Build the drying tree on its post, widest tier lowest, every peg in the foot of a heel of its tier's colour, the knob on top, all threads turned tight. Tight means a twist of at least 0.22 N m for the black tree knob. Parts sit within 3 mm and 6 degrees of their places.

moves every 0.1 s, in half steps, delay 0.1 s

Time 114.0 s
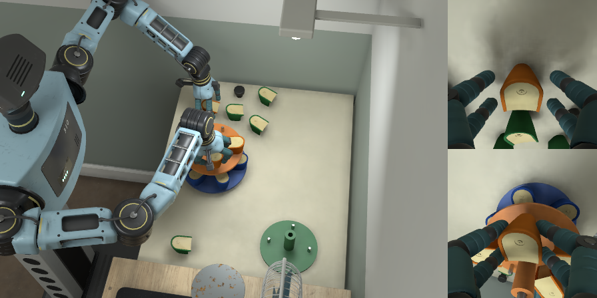C558 R480845462515598516402517488028t519478629i519522630m481527631r481474631e437792385 L473876532514599497521500598060t519538631i519462631m481461631r481539631e404783559

R498534498
R498524498500500500500
R496512498
hold
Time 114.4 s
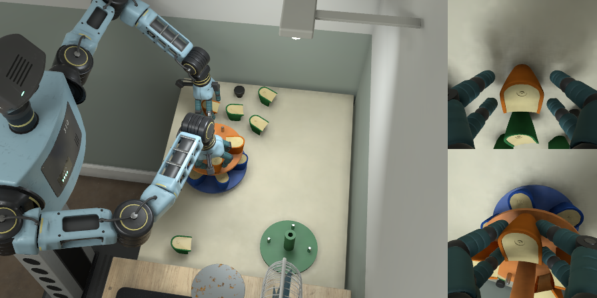C558 R480850462515598516402517488028t519478629i519522630m481527631r481474631e436794385 L473877532514599497521500598060t519538631i519462631m481461631r481539631e405783559

hold
hold
Rt499517494i501472488m501466485r501534485 Lt499494500i500506500m500506500r500494500
R498498498t500506498i500490497m500487497r500512497 L498496498t499488500i500512500m500512500r500488500
Rt500499500i500501500m500501500r500499500 Lt500488500i500512500m500512500r500488500
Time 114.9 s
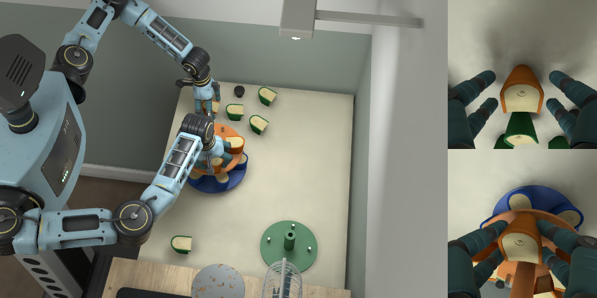C558 R480850462515598516402517488029t519477629i519522630m481527631r481473631e436794385 L473877532514599497521500598051t518533631i519466631m481465631r481534631e405783559

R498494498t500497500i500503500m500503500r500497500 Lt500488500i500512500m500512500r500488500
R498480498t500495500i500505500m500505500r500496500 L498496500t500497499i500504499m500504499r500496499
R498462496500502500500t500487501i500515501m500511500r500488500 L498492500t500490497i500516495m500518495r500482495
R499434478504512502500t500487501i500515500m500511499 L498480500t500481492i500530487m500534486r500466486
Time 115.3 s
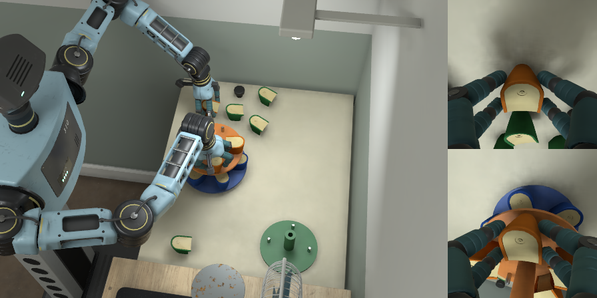C558 R480849462515598516402517488037t519473629i519526630m481531631r481470631e436794385 L473876532514599497521500598033t519524631i519475631m481471631r481529631e404783559

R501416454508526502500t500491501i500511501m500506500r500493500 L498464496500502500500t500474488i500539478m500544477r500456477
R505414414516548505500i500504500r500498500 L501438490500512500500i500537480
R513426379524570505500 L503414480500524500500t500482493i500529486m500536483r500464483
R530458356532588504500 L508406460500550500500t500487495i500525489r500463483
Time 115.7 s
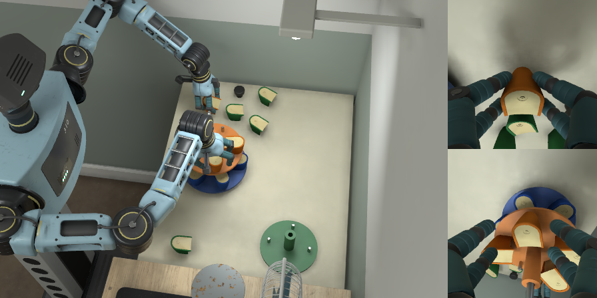C558 R481837455516597518401516504060t519462631i519538631m481539631r481461631e437790379 L474871532514599497524500597020t519518628i519482629m481474631r481527631e403782559

R551494353536598502500e472536366 L515408443500576500500t499484493i500528485m500539480r500460479
R578538364536602496500e464552394 L520416427500600500500t499481492i500532482m500543477r500456476
R599570378537604492500 L525422419500616500500i500529483m500542476r500456475
R613592388533604486500 L525426415500622500500i500529484
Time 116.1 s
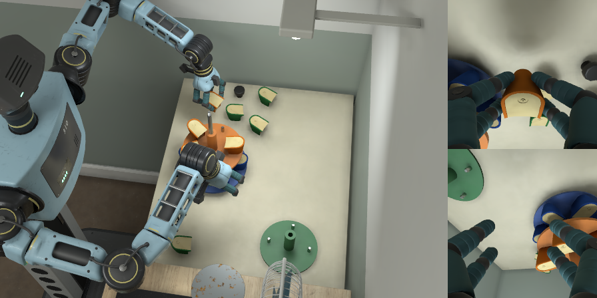C558 R490836434527593525417510554060t519462631i519538631m481539631r481461631e434794358 L476857523512599492559500581016t519517628i519484628m481474630r481526631e403780559

R618602393531602480500 L525428411500626502500
R616602399527600476500 L525428409500626502500t500483493
R610598402522594473500 L525428409500626500500
R589580421515578475500 L525430411498622500500e584506461
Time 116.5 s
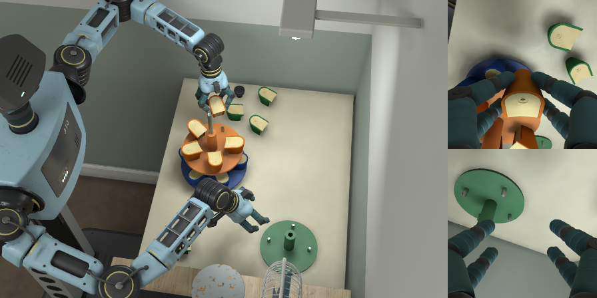C558 R509851418548586519458503591060t519462631i519538631m481539631r481461631e429803352 L480846510503599487596500527016t519516628i519484628m481474630r481526631e412783557

R563560442509558478500 L523434415498616500500e583500457
R536536466505534486500 L518444431498594500500
R517518483502518492500 L513458449500570498500
L506474468500542498500
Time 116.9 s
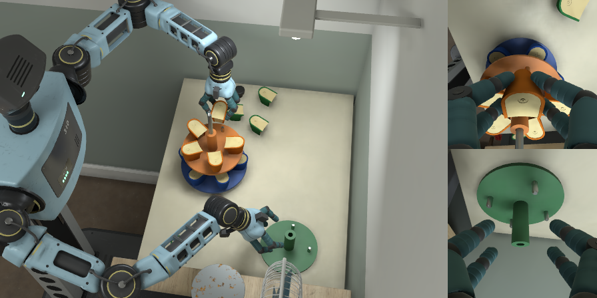C558 R520861409560580507488500599060t519462631i519538631m481539631r481461631e428809355 L484836497495599487595500468016t519516628i519484628m481474630r481526631e424783551

hold
R498498500500500498500
L498496496
Lt499484494i500528485m500542476r500456474
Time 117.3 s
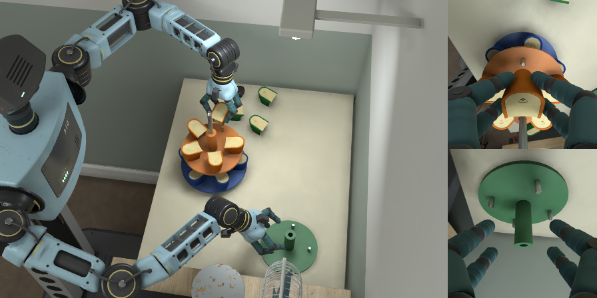C558 R520861408561579506490500599060t519462631i519538631m481539631r481461631e428810355 L485834495494599488590500456016t519516628i519484628m481474630r481526631e427783548

L498498498500500500500
hold
Ri500499500r500501500 L498500500
R498500498t500506500i500492500m500492499r500508500 L498514502498500500500
R500504500t500502500i500498500m500497500r500503500 L500530506496502502500
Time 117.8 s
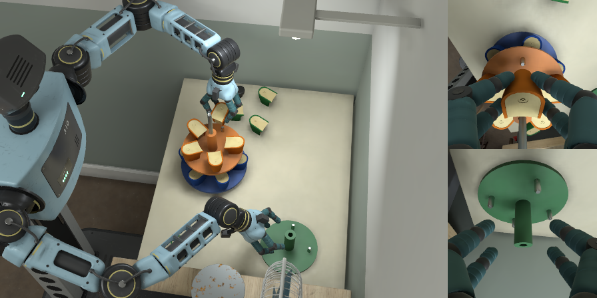C558 R520861408561579506489500599060t519462631i519538631m481539631r481461631e428810355 L485834495494599488590500456016t519516628i519484628m481474630r481526631e428783548

R506512500t500508500i500489499m500489499r500511499 L502544508
R514522501t500499500i500502500m500501500r500499500 L502552508496502502500
R526536503 L500546504
R534546502 L498538502498500500500
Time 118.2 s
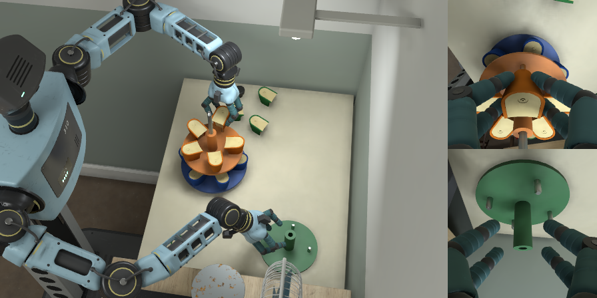C558 R522863408561579506489500599049t519467631i519532631m481532631r481468631e428810357 L485841496493599485589500455016t519516628i519484628m481474630r481526631e427784549

R532544502m500503500 L498534500t499487495i501524488m501539479r501459478
R526536501 L498534498t499492498i501516494m501533485r501466484
R514522501r500499500 L496534498t499493498i501516494m501532486r501466484
L496532498i501516493r501466484
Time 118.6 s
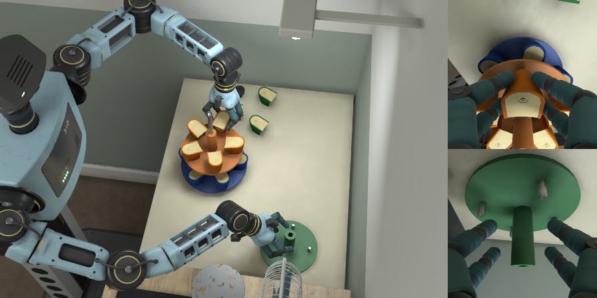C558 R527870409561579507489500599055t519465631i519536631m481536631r481465631e430811364 L486847496492599485589500455017t519517629i519484629m481474630r481527631e427786549

L496522500500498500500i501516493r501466484
hold
L496504500500496500500
L496500500
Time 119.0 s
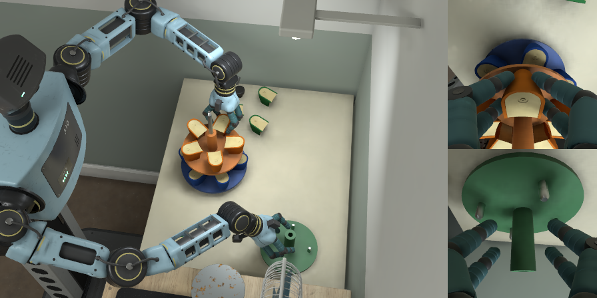C558 R528871409561579506489500599055t519464631i519536631m481536631r481464631e430811366 L485850496493599485590500456018t519517629i519484629m481474630r481527631e427787548

L496500500
L496500500500498500500t500489496i501520491m501536482r501462481
Lt500486494i501524488m501540479r501459477
Lt500483493i501528485m501543475r501456473
Li501528485m501543475r501456473
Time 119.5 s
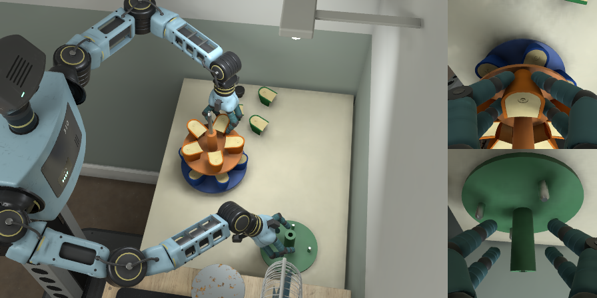C558 R528871409561579506489500599055t519464631i519536631m481536631r481464631e430811366 L485850496493599484590500457016t519517628i519484629m481474630r481526630e427787549

Lt499485493i501527485m501543475r501456473
Rm500493500r500507500 Lt499485494i501527485m501543475r501457475
Rm500491501r500509501 Li501527485m501543475r501457475
Rm500483497r500517497 Lt499490497i501520491m501537482r501463482
Rm500483496r500517496 Lt499494498i501515494m501532485r501467485
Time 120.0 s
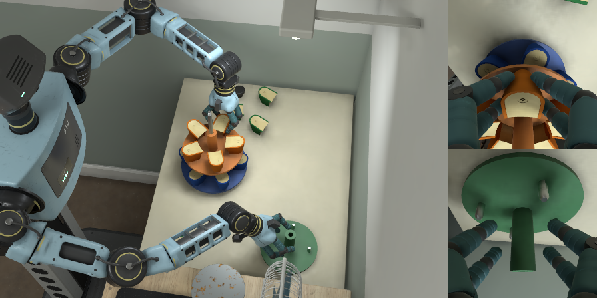C558 R528871409561579506489500599055t519464631i519536631m481530631r481470631e430811366 L485850496493599484590500457016t519516628i519484629m481474630r481526630e427787549

Rm500483495r500517495 Lt499492498i501517493m501534484r501464482
Rm500484494r500516494 Lt500488496i501522490m501538480r501460479
Rm500484494r500516494 Lt500485494i501526487m501541477r501457475
Lt500484493i501527486m501543475r501456473
Li501527486m501543475r501456473
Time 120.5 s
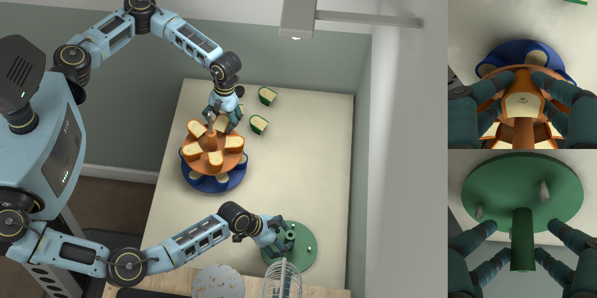C558 R528871409561579506489500599055t519464631i519536631m481520629r481481629e430811366 L485850496493599485590500457016t519516628i519484629m481474630r481526630e427787549

Lt499491496i501520491m501537481r501463481
Lt499494499i501514495m501532486r501468486
Li501514494m501532485r501466484
Lt499493498i501515494m501532485r501466483
Lt499490496i501519491m501536482r501462480
L498500498t499487495i501523489m501540479r501459477
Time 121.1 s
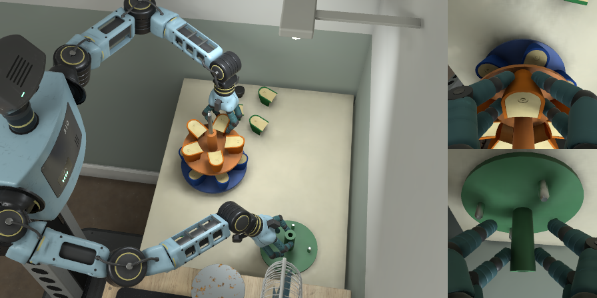C558 R528871409561579506489500599055t519464631i519536631m481520629r481481629e430811366 L485850496493599485590500457017t519517629i519484629m481474630r481526630e427787549

Lt500484493i501527485m501543474r501456473
R498496498 Lt500490496i501520491m501537481r501462480
R498492498 Lt500491497i501519492m501536482r501462481
R496488498 Lt499494499i501514495m501532485r501466484
R496484498 Lt499491497i501519492m501536482r501462480
R496480498 Lt499488495i501523489m501540478r501459477
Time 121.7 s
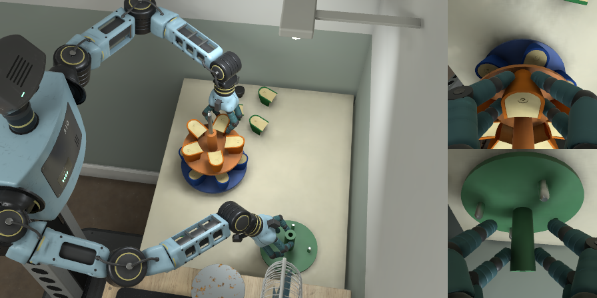C558 R528870409561579506489500599055t519464631i519536631m481520629r481481629e430811366 L485850496493599485590500457017t519517629i519484629m481474630r481526630e427787549

R498478498 Lt499485493i501527486m501543475r501456473
R498480498 Lt499488495i501523489m501540478r501459477
Lt499494498i501514494m501532484r501467484
Lt500495499i501514495m501532485r501468485
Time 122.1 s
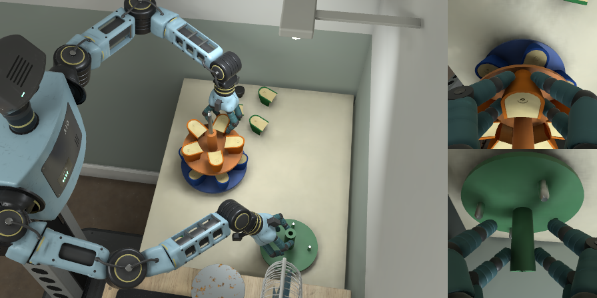C558 R528868409561579506489500599055t519464631i519536631m481520629r481481629e430810365 L485850496493599485590500457016t519516628i519484629m481474630r481526630e427787549

R496496500 Li501514495m501532485r501466484
Lt500493498i501514494m501532485r501465483
Lt499490496i501518492m501536482r501461480
Lt499487495i501523489m501539479r501458477
Lt499488496i501521490m501538480r501459478
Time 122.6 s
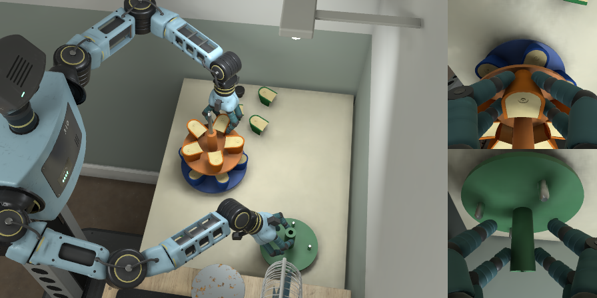C558 R528867409561579506489500599055t519464631i519536631m481520629r481481629e430810365 L485850496493599485590500457016t519517629i519485629m481475630r481527630e427787549

R492490504500498500500 Lt500494498i501511496m501521493r501477492
R485474511500494500500 L498498498t500501500i500499500m500499500r500501500
R472446528500484500500 Lt500503500i500498500m500498500r500502500
R457414548500474500500 Lt500504500i500496500m500496500r500504500
R444386565500466500500 L496488498t500513501i500485501m500490500r500510500
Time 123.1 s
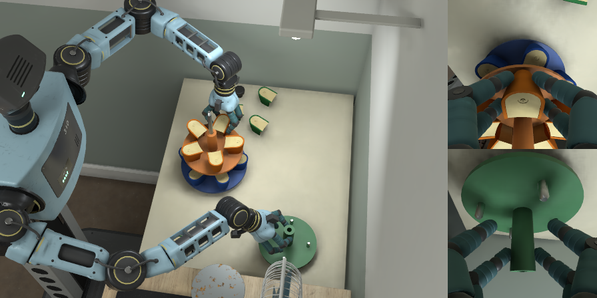C558 R526864411561579508487500599055t519464631i519536631m481520629r481481629e430809363 L485850496493599485590500457020t519519629i519483629m481472630r481529630e427787549

R433366578500460500500e508456464 L496474498t500515501i500482501m500487500r500513500
R429356586500456500500 L498448502500494498500t500513502m500492501r500507501
R425352588500454500500 L500420506502486498500i500492501m500499501r500500501
R425350588502454500500 L501394518504466498500
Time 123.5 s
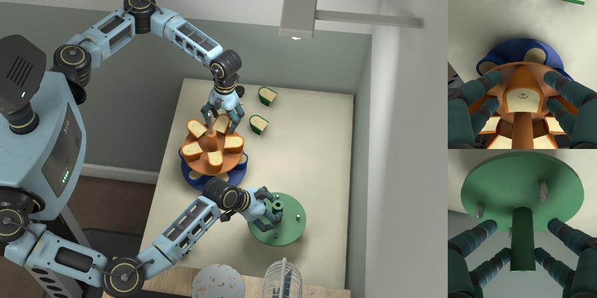C558 R518846422559579519468501595055t519464631i519536631m481520629r481481629e431804357 L485847496493599484591500458049t519533630i519468630m481462631r481539631e426786549

R425350588502454500500 L504376530506440498500m500502500
R425348588502452500500 L507382545506416500500i500499500r500499500
R425348590500452500500 L511404553508396500500
R425348590500452500500 L513452557510386503500
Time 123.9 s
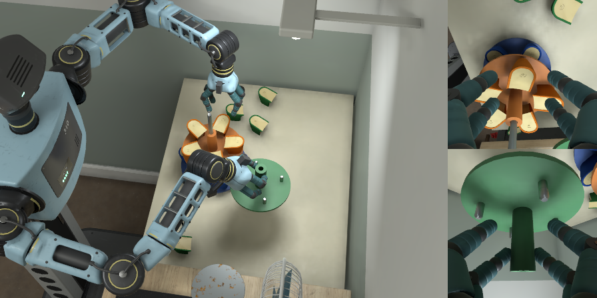C558 R507824436552579533446500584055t519464631i519536631m481520629r481481629e434796357 L486831500498599486598499482055t519535631i519465631m481464631r481536631e424782551

R425350590500454500500 L515510559510380503500t500501500
R423362592500452500500 L515564561510378505500
R420384598500450500500 L515602561510378505500
R414422603502446500500 L514622563510378507500
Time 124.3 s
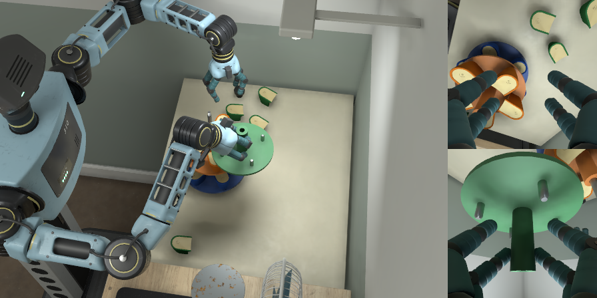C558 R495801450543579544427501569055t519464631i519536631m481520629r481481629e437786364 L489828509504599491590500543056t519536631i519464631m481464631r481536631e421781553

R409468611502444500500 L514630563508378506500e506518496
R416502601502446500500 L515632561506380508500
R431518584502456500500 L515628559506384508500
R451518555502470500500 L511612553504398506500
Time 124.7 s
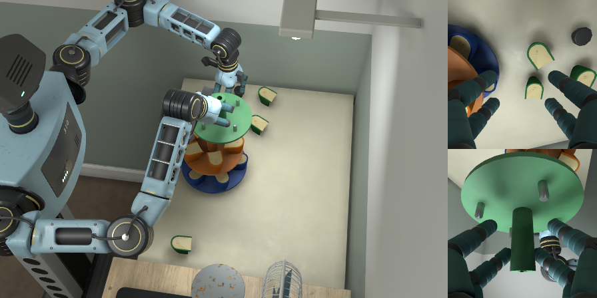C558 R482793467528579555411501545055t519464631i519536631m481520629r481481629e438782373 L492847519503600497546501589056t519536631i519464631m481464631r481536631e420784553

R470512530 L508590541504420504500
L504560528502446502500
L501532514502470500500
R494498498500498500500
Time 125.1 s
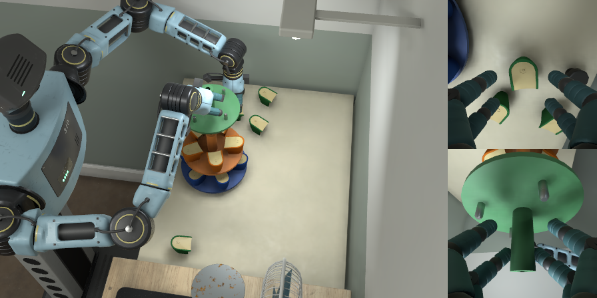C558 R476795475521579558406500533055t519464631i519536631m481520629r481481629e438783377 L494863527500600500499500600056t519536631i519464631m481464631r481536631e423788551

hold
L498498498
L498498498500500500500
hold
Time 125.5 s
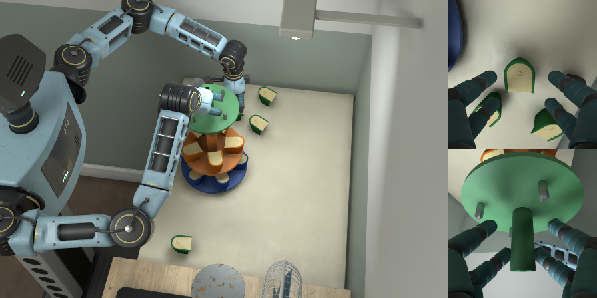C558 R476795475520579558405500533055t519464631i519536631m481520629r481481629e438783378 L494865528500600500493500600056t519536631i519464631m481464631r481536631e423788550

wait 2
R498500498 L496510496t500503500i500497500m500497500r500503500
R498506498502500498500 L496524492
R498514498 L496542492
R498526496 L498554494
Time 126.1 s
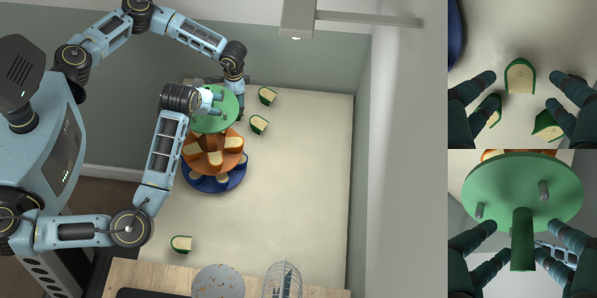C558 R476795475520579558405500533055t519464631i519536631m481520629r481481629e438783378 L494866528500600500493500600060t519538631i519462631m481462631r481538631e424789550

R498544496500496500500 L498552496
R500562496500490500500 L496542498
R500588496500482500500 L496526498
R502606496500476500500
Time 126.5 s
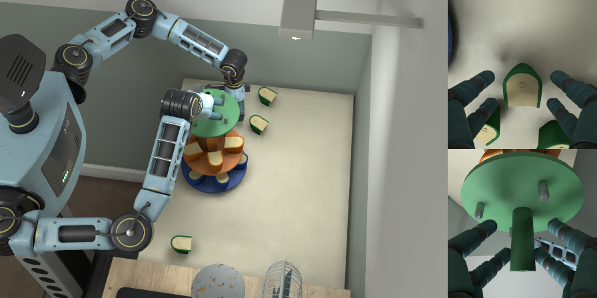C558 R476801475520578559405500531055t519464631i519536631m481520629r481481629e438787376 L494874527500600500493500600061t519539631i519461631m481461631r481539631e426792549

R502608496500474500500
R500598496500478500500
R500572496500484498500
R498546496
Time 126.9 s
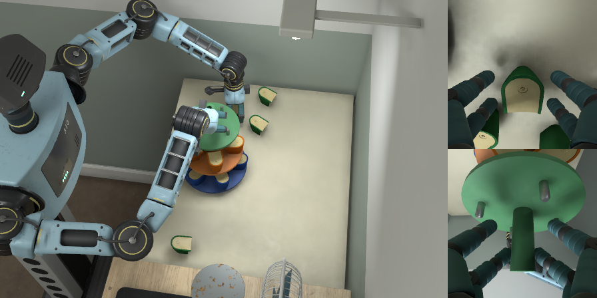C558 R477819475511578561402500517055t519464631i519536631m481520629r481481629e436797375 L494876527500600500493500600061t519539631i519461631m481461631r481539631e426792548

R498522498
hold
R496502498
hold
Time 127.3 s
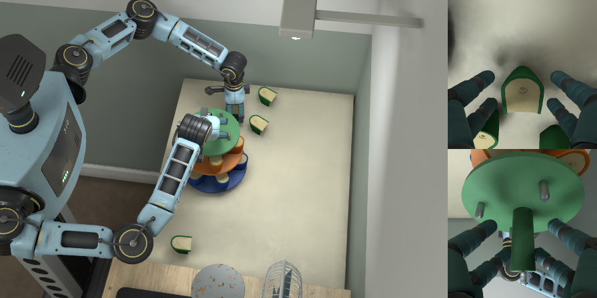C558 R477824475510578561401501515055t519464631i519536631m481520629r481481629e436798375 L494876527500600500493500600061t519539631i519461631m481461631r481539631e426792548

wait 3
Rm500492497r500508497 Lt500488500i500512500m500512500r500488500
Rm500501500r500501500 L498496498
Rt500498500i500502500m500502500r500498500 Lt500488500i500512500m500512500r500488500
R498496496t500497500i500503500m500503500r500496500 Lt500489500i500512500m500512500r500488500
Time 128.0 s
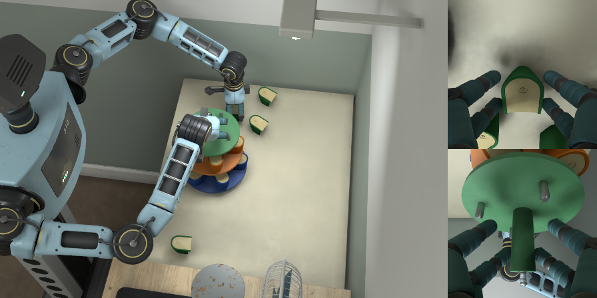C558 R477824475510578561401501515055t519464631i519536631m481521629r481480629e436798375 L494876527500600500493500600043t519529631i519470631m481470631r481530631e426792548

R497486488t500499500i500501500r500497500 L498496498t500494498i500510498m500511497r500489497
R493474476t500501500i500499500 L498492498t500486494i500523491m500526490r500473490
R489458453500504500500m500507501r500493501 L498478498t500477489i500536481m500541479r500459479
R486454433500512500500m500511501r500489501 L496458498t500475488i500538478m500544476r500456475
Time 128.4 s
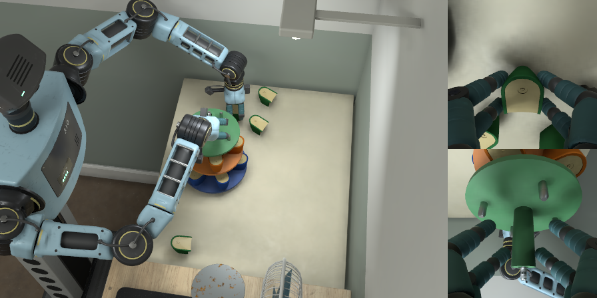C558 R477822473510578561401501515058t519463631i519537631m481523629r481477629e436798374 L494876527500600500493500600029t519523630i519478630m481473631r481527631e426792548

R481478411498528498500m500511501r500489501 L492424492500502500500t499478491i500533483m500540480r500459479
R476518396498546496500m500508501r500492501 L485390483500506500500t499487496i500523490m500532486r500467486
R473562386496564494500r500495501 L474360464500514500500t499486495i500525488m500536483r500463482
R469594380494576494500 L463344450500520500500t499483494i500529485m500540480r500460479
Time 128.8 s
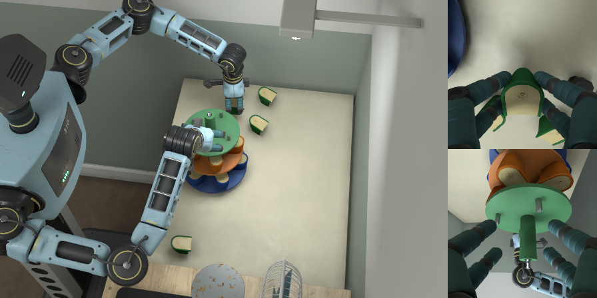C558 R475819460521579558405503530057t519464631i519536631m481534630r481466630e434797362 L493864526500600500495500600022t519520628i519481629m481474631r481527631e424789550

R467612378492584494500 L454334437500526500500t499480491i500532482m500543476r500456475
R467622380490590493500 L448332433500528500500t499480492
R465626386488598491500 L446330429500530502500
R462628392484604493500 L444334427500532502500
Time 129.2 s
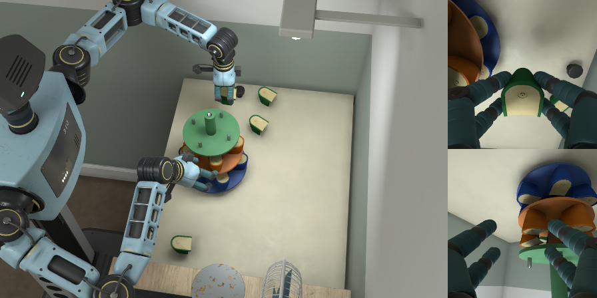C558 R471836441546579540427508568056t519464631i519536631m481535631r481465631e426805347 L487839516501600500508500600022t519519628i519481629m481474631r481526631e419783553

R456620395484604505500e474550506 L439348418500534502500e517470491
R450610393487598521500e461562510 L431370408500540502500e525472487
R442594390496586542500e454552491 L420408393500546502500e531476482
R436580392507574554500 L413442383502550502500
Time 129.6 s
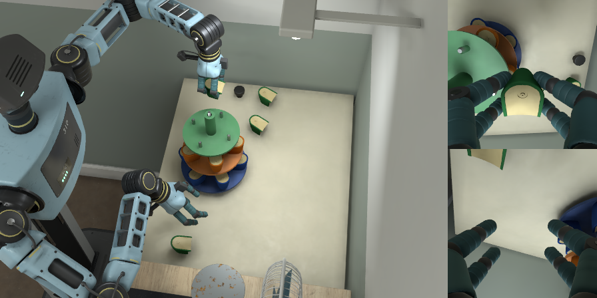C558 R464857422552585503476511596056t519464631i519536631m481535631r481464631e418817345 L476815502501600500529500596022t519519628i519481629m481474631r481526631e421778552

R443560409513556553500 L420470393502544502500
R454542431514542543500 L437486416500534502500
R472526458510524527500 L459496448500522502500
L478500473498512502500
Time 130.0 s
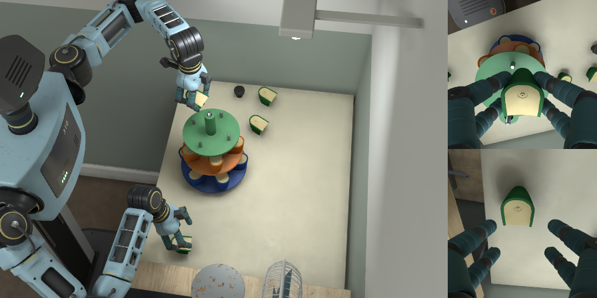C558 R457865410532595499499502600056t519464631i519536631m481535631r481464631e412821341 L466811488501600501547499588022t519519628i519481629m481474631r481526631e425777550

hold
R496500498500502502500
Lt499482493
hold
R498502500t500497500i500503500m500504500r500497500 L496500498
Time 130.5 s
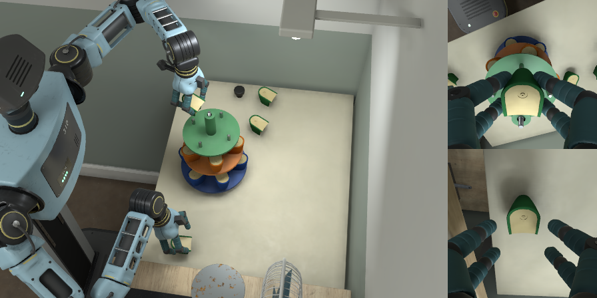C558 R455866409528596499503500600056t519464631i519536631m481535631r481464631e410821339 L465811486500600500550500587022t519519628i519481629m481474631r481526631e426777549

R498512500 L494512498498500498500
R498528500r500497500 L492528500496500494500
R498544500 L492542500494500492500
R498554502 L492548502494500492500
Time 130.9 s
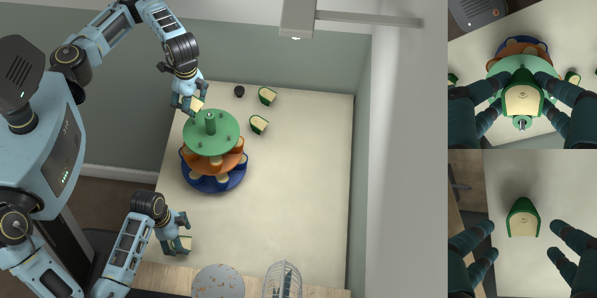C558 R455868409527596499503500600061t519461631i519539631m481539631r481462631e410822339 L465814486502600499550500587022t519519628i519481629m481474631r481526631e426778550

R498552500 L494544500
R498544500 L494536500
R498528500502500500500 L496532498
L496534498t500487496i500525489m500537482r500463481
